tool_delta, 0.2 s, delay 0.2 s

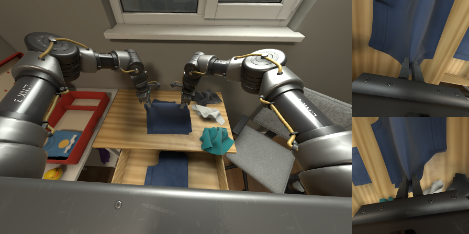R 39 552 483, -20 98 1, 5 0 100, 11. L -165 553 493, 10 99 -1, -4 0 -100, 9. Base. Head 3 54. Camera 862, 0 81 58, 100 0 0

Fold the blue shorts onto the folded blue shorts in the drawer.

R510499452500500500495 L505501451500500500498 E499500
